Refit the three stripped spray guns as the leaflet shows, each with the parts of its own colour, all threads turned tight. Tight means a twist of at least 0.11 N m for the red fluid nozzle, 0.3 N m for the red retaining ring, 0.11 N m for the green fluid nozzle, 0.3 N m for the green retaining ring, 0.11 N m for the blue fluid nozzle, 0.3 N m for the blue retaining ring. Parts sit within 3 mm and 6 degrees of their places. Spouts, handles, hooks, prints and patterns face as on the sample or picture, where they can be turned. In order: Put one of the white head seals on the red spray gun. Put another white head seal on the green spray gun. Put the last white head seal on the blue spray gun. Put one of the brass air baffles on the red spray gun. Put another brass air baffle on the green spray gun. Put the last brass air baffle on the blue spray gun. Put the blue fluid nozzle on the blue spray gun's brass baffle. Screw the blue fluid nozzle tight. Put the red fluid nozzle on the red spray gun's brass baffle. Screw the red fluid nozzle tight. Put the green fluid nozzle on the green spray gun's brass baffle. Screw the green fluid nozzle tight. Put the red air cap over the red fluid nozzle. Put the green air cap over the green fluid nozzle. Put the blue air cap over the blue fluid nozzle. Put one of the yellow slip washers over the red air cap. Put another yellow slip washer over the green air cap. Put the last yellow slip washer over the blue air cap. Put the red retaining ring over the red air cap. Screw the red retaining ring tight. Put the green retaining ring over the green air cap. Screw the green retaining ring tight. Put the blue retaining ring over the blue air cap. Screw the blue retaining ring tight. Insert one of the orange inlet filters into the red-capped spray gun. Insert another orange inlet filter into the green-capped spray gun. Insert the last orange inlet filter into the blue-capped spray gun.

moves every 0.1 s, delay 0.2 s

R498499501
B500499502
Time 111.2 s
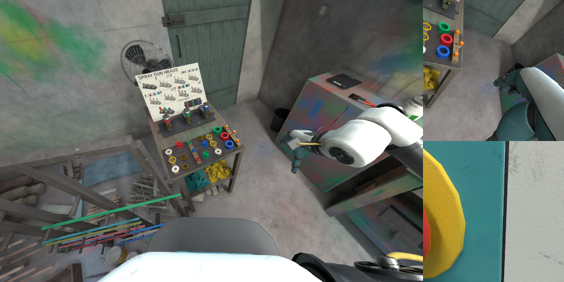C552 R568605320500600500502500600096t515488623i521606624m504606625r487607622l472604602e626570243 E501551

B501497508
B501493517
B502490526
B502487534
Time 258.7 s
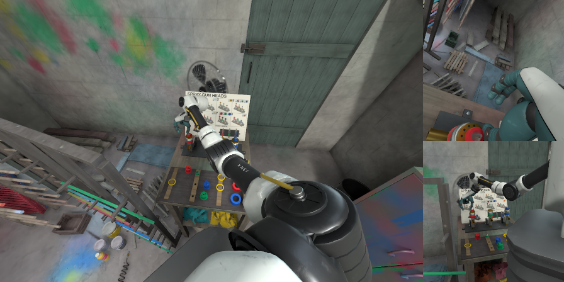C546 R461640407499600500405499532037t509525623i523577626m506577626r490540566l479539560e511597327 E460545

R505499490500495500500t504489501
R503500488500496500500t507490501
R499499487500496500500t509494501
R496498489500496500500t509498501
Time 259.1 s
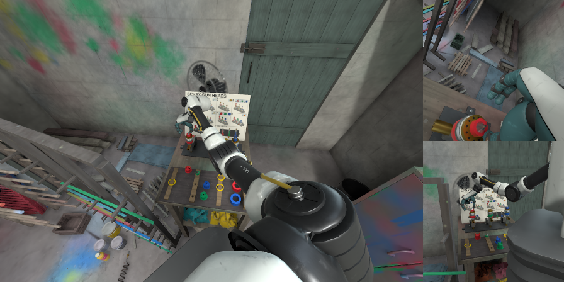C546 R462640404499600500403499526048t508514624i523577626m506577626r490540566l479539560e513599326 E460545

R493498491500496500500t507503501
R491499494500496500500t505505500
R491499496500496500500t502507500
R491498499500495500500t500509500
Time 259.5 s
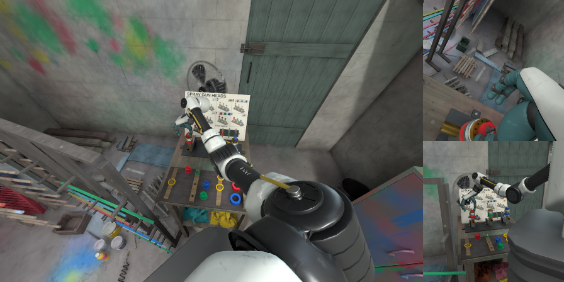C546 R461640402500600500402500520053t518509625i523577626m506577626r490540566l479539560e512600325 E460545

R493498502500495500500t498510500
R494497504500496500500t496510499
R497497506500496500500t493509499
R499497507501495500500t491506499
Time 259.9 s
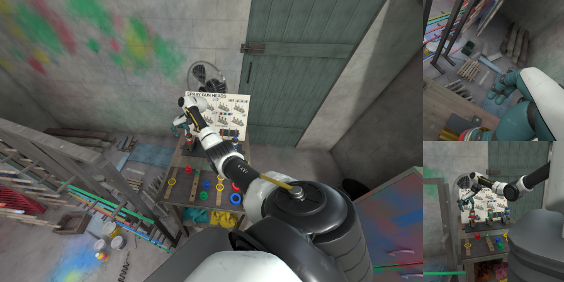C546 R458641402500600499401500515046t523516625i523577626m506577626r490540566l479539560e509596327 E460545

R503498508501495500500t489502500
R506499507501495500500t490498500
R509499505500496500500t492495500
R511499502500496500500t495493500
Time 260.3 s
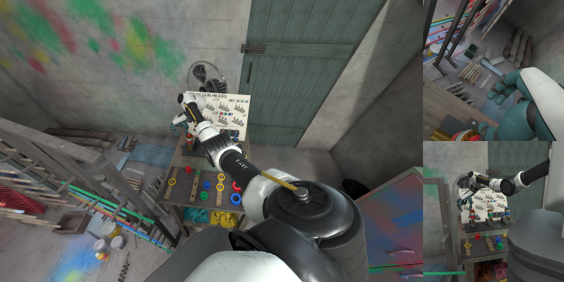C546 R458640405499600500400499508036t514525623i523577626m506577626r490540566l479539560e507590330 E460545

R511498498500496500500t499492501
R510498494500495500500t501493501
R508498491500495500500t503495501
R507498489500496500500t505497501
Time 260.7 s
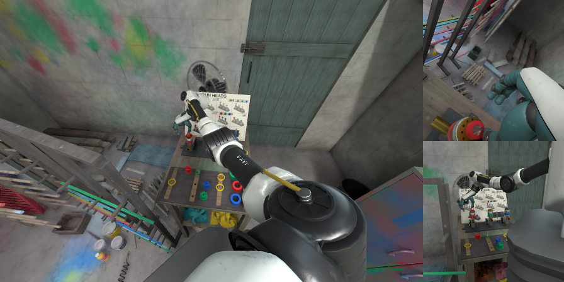C546 R461641405499600500400499503044t509518624i523577626m506577626r490540566l479539560e508588331 E460545

R504498487500496500500t505499500
R502498487500496499500t506501500
R508497493500495500500t505503500
R516497500500496500500t504505500
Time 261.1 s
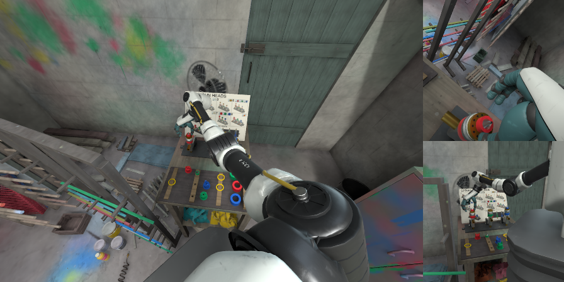C546 R463641402500600500400500497049t513513624i523577626m506577626r490540566l479539560e511593330 E460545

R516498503t502504500
R508498501500499500500t499501500
hold
hold
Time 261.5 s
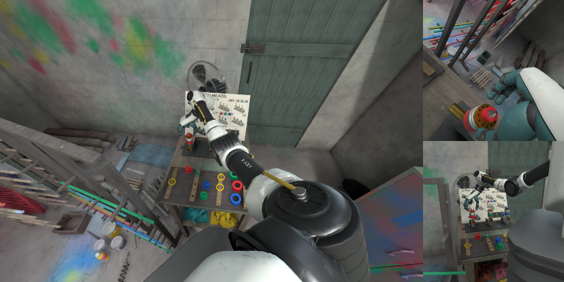C546 R468641402500600500400500493044t517517625i523577626m506577626r490540566l479539560e514592331 E460545

hold
hold
R490498497500501500500
R482497495500502500500
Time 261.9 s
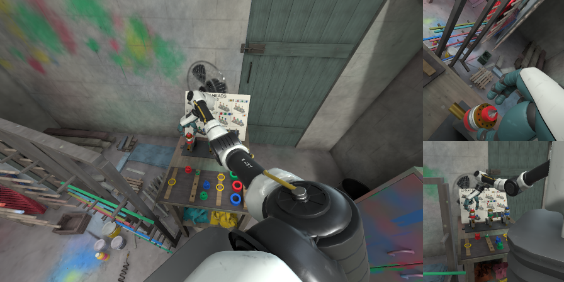C546 R468640402500600500400500493045t515517625i523577626m506577626r490540566l479539560e514592331 E460545

R481497493500502500500
R488497492501503500500
R490498492t500504500
R490498494500502500500t501508500
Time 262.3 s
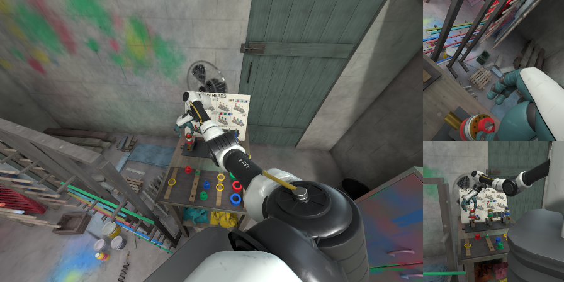C546 R462640401500600500400500496051t514511625i523576626m506577626r490540566l479539560e511593329 E460545

R489498498500502500500t501511500
R489498501500503500500t500513499
R490498504t498515499
R491497506501502501500t496517498
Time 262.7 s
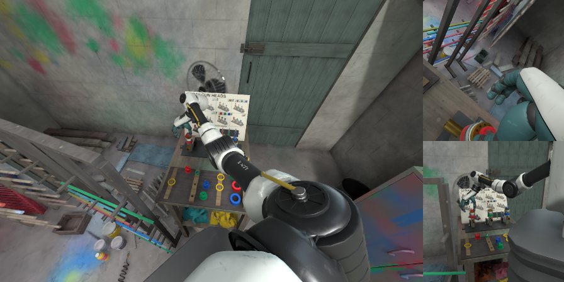C546 R459640400501600499400501499054t519508625i523576626m506577626r490540566l479539560e508593329 E460545

R495497509501502501500t492517498
R500498511501502500500t489511498
R505498510501502500500t491503499
R507498505501502500500t497496501
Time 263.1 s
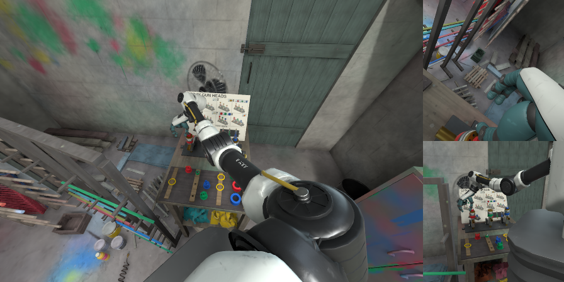C546 R458640403500600500400500502035t515526623i523576626m506577626r490540566l479539560e506589331 E460545

R509497501500503500500t501492502
R509497498500503500500t503490502
R509499495t504490501
R509500493500502500500t505487501
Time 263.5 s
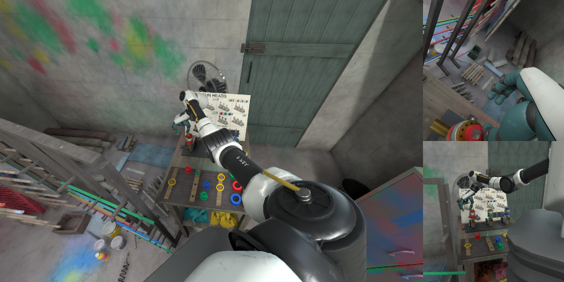C546 R460640405500600500400500506036t511526623i523576626m506577626r490540566l479539560e508589331 E460545

R508500491500503500500t507486502
R506499488t509485502
R500499487499503500500t511490501
R495498489500503500500t508498500
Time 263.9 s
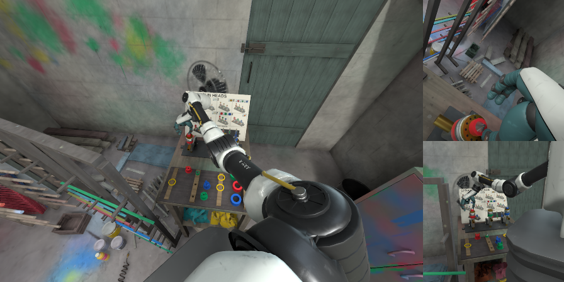C546 R463640403500600500400500508050t512512625i523576626m506577626r490540566l479539560e512595328 E460545

R492499492500503500500t501503500
R492499496500502500500t497507500
R492499499500502500500t495507500
R492498502500503500500t495509499
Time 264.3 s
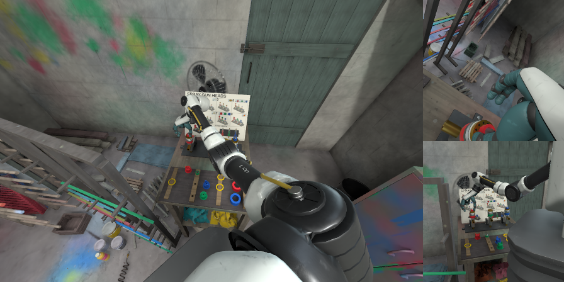C546 R460640401500600500401500512052t519510625i523576626m506577626r490540566l479539560e512598327 E460545

R493497505t494510499
R493497507501502500500t493511499
R496497509501502500500t490512499
R500497511501502500500t488511499
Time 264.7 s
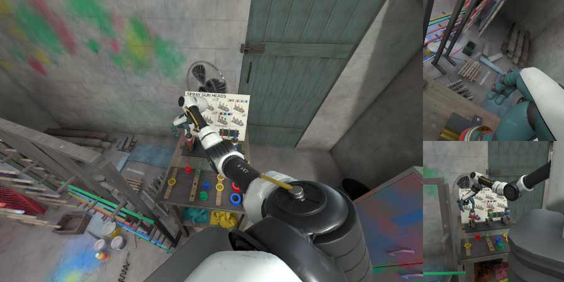C546 R458640402500600499401500516049t523512625i523576626m506577626r490540566l479539560e509596328 E460545

R505498512501502500500t486507499
R509498509501502500500t488500499
R510498503500502500500t493496499
R509497499500502500500t500494501
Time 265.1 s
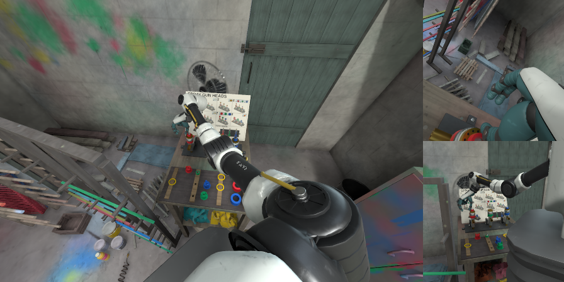C546 R459640406500600500402500519036t510525623i523576626m506577626r490540566l479539560e509593329 E460545

R507497495500502500500t505494501
R506498493501502500500t507495501
R504498491500502500500t508495501
R502498490500503500500t510495501
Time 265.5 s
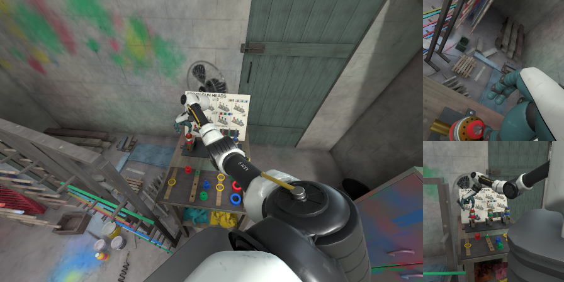C546 R462640406500600500402500522041t508520623i523576626m506577626r490540566l479539560e511596328 E460545

R499498489t512496501
R496499488500503500500t512500501
R492498491t510503501
R490498494500503500500t506506500
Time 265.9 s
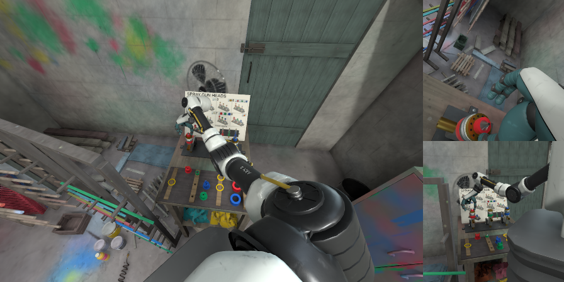C546 R462640403500600500403500525051t516510625i523576626m506577626r490540566l479539560e513601325 E460545

R490498499500503500500t501506500
R491499502500503500500t498506499
R494498505500502500500t496505499
R497498506500502500500t495503500
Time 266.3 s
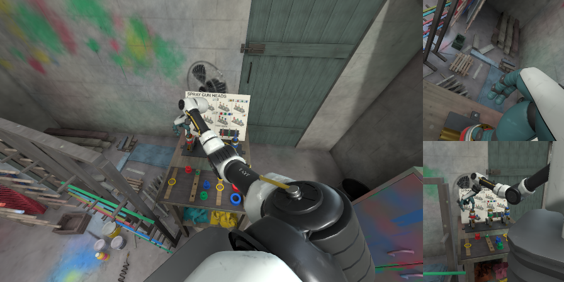C546 R459640403500600500404500528045t522516625i523576626m506577626r490540566l479539560e511601325 E460545

R500498508500502500500t493501500
R502498509501503500500t491500500
R506498509t489498500
R509498508501502500500t489495500
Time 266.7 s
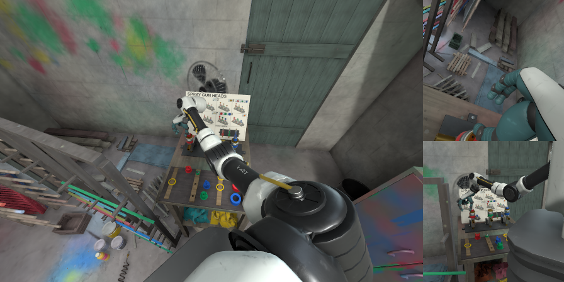C546 R458640405500600500405500532040t522522624i523576626m506577626r490540566l479539560e509598326 E460545

R512499505500502500500t490493500
R513500501500502500500t493490500
R513499497500502499500t496489501
R510499493500503500500t500491501
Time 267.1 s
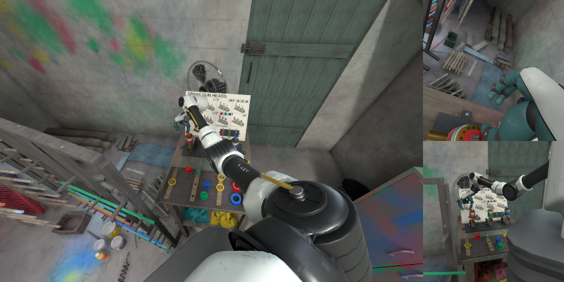C546 R461640408499600500406499534041t510521624i523576626m506577626r490540566l479539560e511597327 E460545

R506498490500503500500t503497501
R503498488t505502500
R499498488500502500500t505504500
R498498489500503500500t505504500
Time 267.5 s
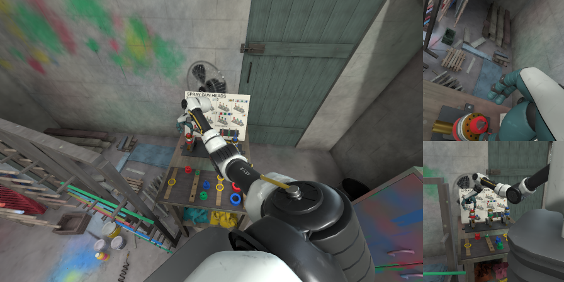C546 R463640405500600500407500538048t511513625i523576626m506577626r490540566l479539560e514602325 E460545

R505498491500503500500t505505500
R515498494
R515498497500501500500
Rt499500500
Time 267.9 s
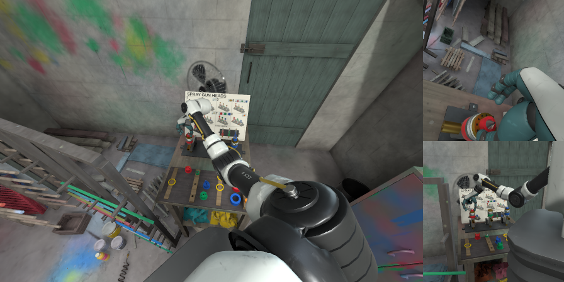C546 R466640402500600500409500541044t516517625i523576626m506577626r490540566l479539560e518606322 E460545

hold
hold
Rt499499500
R495498499
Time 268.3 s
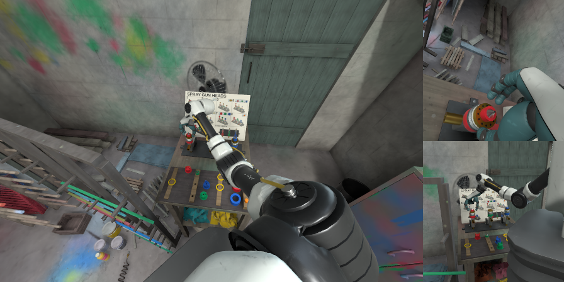C546 R467640402499600500409500541044t516518625i523576626m506577626r490540566l479539560e519607322 E460545

R487498502500498500500
R482499502500497500500
R483498500501496500500
R488498497501496500500
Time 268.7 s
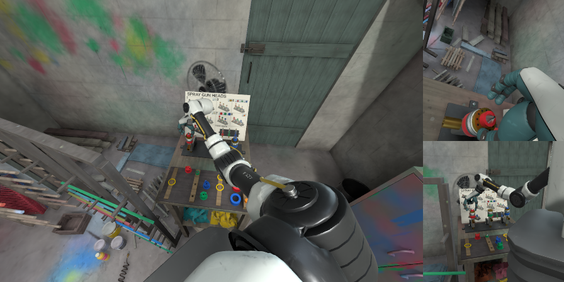C546 R464640403499600500408500539046t515515625i523576626m506577626r490540566l479539560e515604323 E460545

R489498497500496500500t501506500
R490498498500497500500t502510500
R490498501500497500500t502512499
R491498503500496501500t500515499
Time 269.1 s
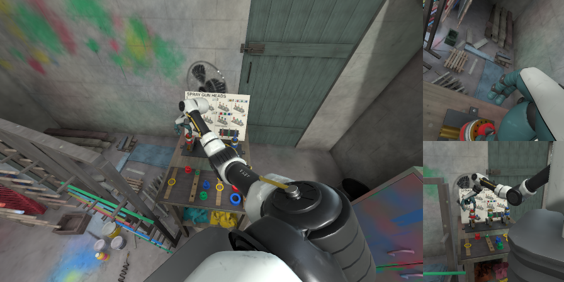C546 R460640403500600500406500535054t516507625i523576626m506577626r490540566l479539560e511602324 E460545

R493498506501496501500t498517499
R497498508501496501500t494517498
R502498509501496500500t491511498
R506498507501496500500t490505499
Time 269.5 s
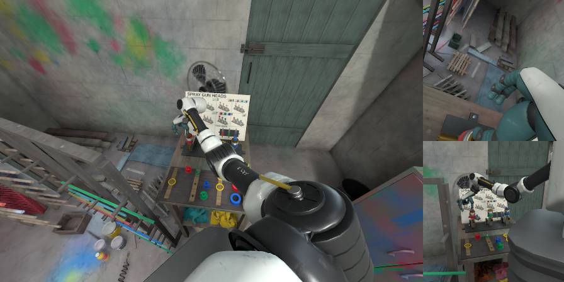C546 R458640405500600500405500530040t522521624i523576626m506577626r490540566l479539560e509599326 E460545

R507498503500496500500t494499500
R508497500500496500500t498495501
R508497498500496500500t500492502
R507498495501496500500t502490502
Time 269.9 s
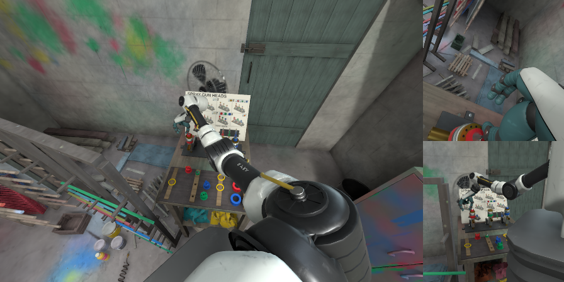C546 R460640407500600500403500525034t512527623i523576626m506577626r490540566l479539560e510595328 E460545

R507499492500496500500t503488502
R506500489500497499500t504487501
R505499488499497499500t506486501
R502500486499497500500t509488501
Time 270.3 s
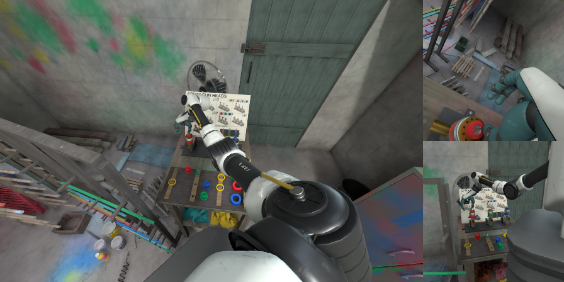C546 R462640405499600501402499520039t508522623i523576626m506577626r490540566l479539560e512596327 E460545

R497499487500497501500t511494501
R494499490500496500500t507500501
R492498493500496500500t503502500
R492498496500496500500t498506500
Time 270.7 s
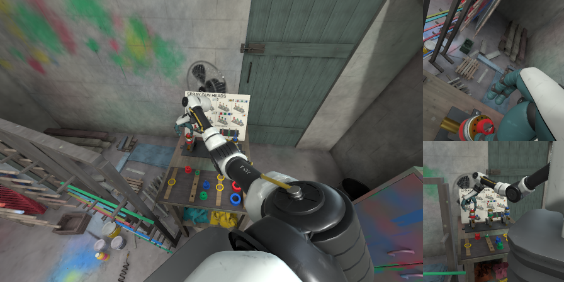C546 R462640402499600500401499516052t518510625i523576626m506577626r490540566l479539560e513599326 E460545

R492498498500497500500t496507500
R493497500500497500500t495508500
R493497503500497500500t494510499
R493497505501496500500t493513499
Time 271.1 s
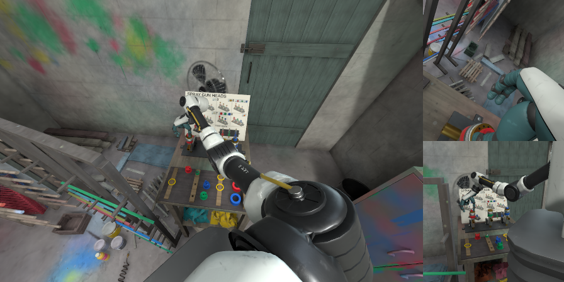C546 R459640401500600499401500511053t520509625i523576626m506577626r490540566l479539560e510597327 E460545

R494497507501496501500t491515498
R497497509501496501500t488517498
R500497511501496500500t487517498
R505498510501495500500t485511498
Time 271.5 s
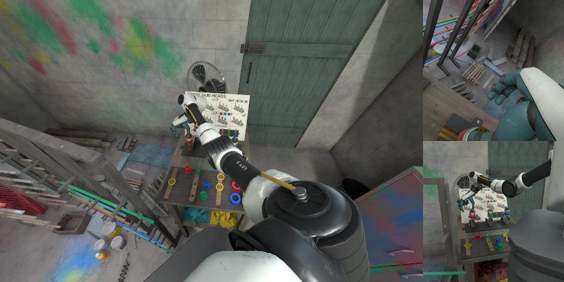C546 R457640403500600499400500507045t526516624i523576626m506577626r490540566l479539560e507592330 E460545

R509498508501495500500t483504499
R510499501500495500500t494496500
R509496496501496500500t501492502
R509496492501496500500t505491502
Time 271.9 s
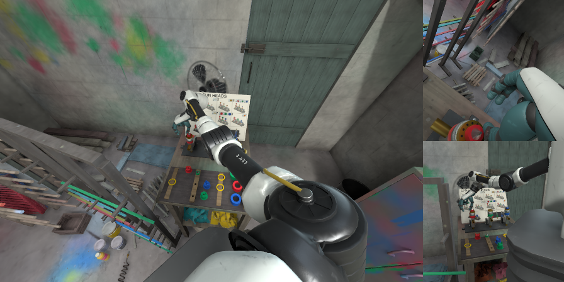C546 R460641405500600499400500501035t509526623i523576626m506577626r490540566l479539560e507585332 E460545

R508498490500497500500
R506498488500497500500t507495501
R502499486500496500500t508498501
R504498489500496500500t507500500
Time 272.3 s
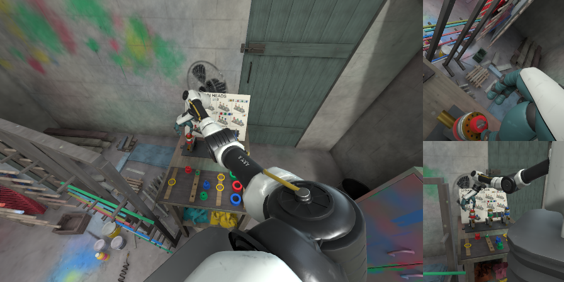C546 R463640403500600500400500497046t511515624i523576626m506577626r490540566l479539560e510590331 E460545

R512498497500497500500t505502500
R516498502500498500500t502503499
R512498502t498502500
Rt497501500
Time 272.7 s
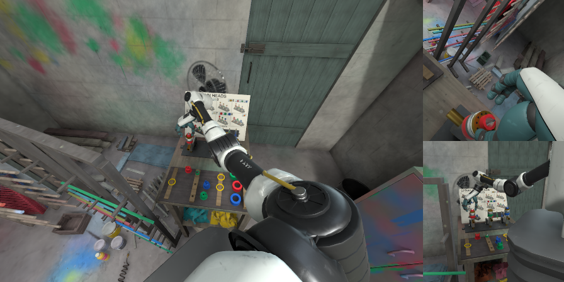C546 R467640402500600500400500492046t518516625i523576626m506577626r490540566l479539560e513592331 E460545

hold
R499498498
hold
hold
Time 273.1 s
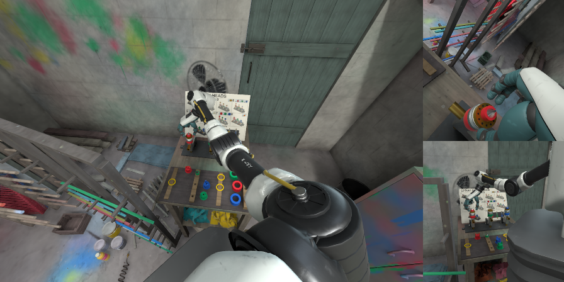C546 R468640402500600500400500492045t516517625i523576626m506577626r490540566l479539560e514592331 E460545

Rt499505500i500494500m500495500
hold
Rt500505500i500494500m500495500
Rt500505500i500494500m500495500
Rt500505500i500494500m500495500
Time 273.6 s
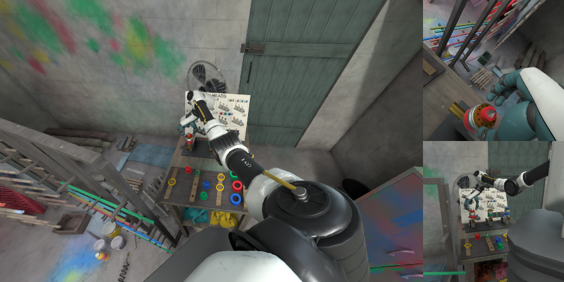C546 R468640402500600500400500492036t515521625i523571626m506572626r490540566l479539560e513592331 E460545

Rt500505500i500494500m500495500
Rt500505500i500494500m500495500
Rt500505500i500494500m500495500
Rt500505500i500498500m500494500
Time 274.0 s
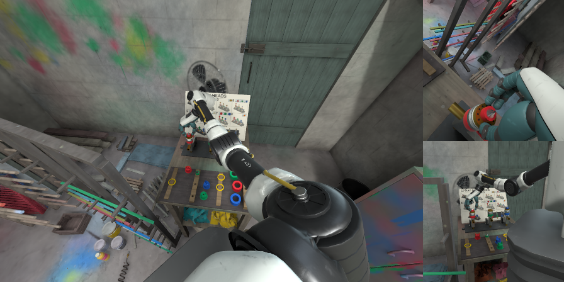C546 R468640402500600500400500492023t515526625i524564626m506566626r490540566l479539560e513592331 E460545

Rt500505500m500494500
Rt500507498i499494498m500497498l500500499
Rt502520493i498487496m500491495r500500497l500500498
Rt503527489i498484494m499488493l501500497
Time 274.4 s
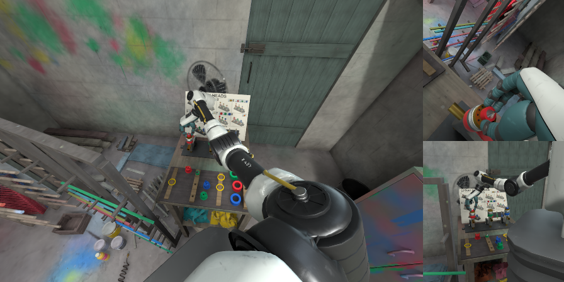C546 R468640402500600500400500492017t515530625i524562626m506562626r490540566l479539560e514592331 E460545

Rt503525490r500500497
Rt502525490i497485494m500487494r500500497l501500497
Ri496485495m500488495r500500497
Rr500500497l500500497
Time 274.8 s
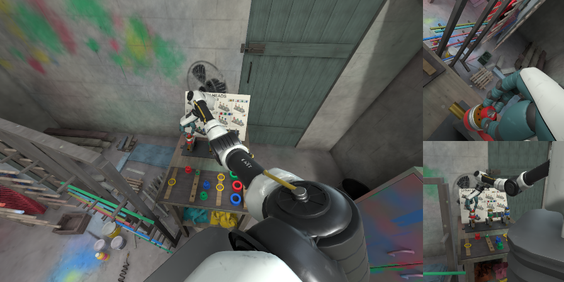C546 R468641402500600500400500492013t515532624i525560625m506561625r490540562l480539556e514592331 E460545

hold
Rr500500497l500501498
hold
Rt503526490i497484494r499501498l500501498
R500498499500501500500t503527489m500487494
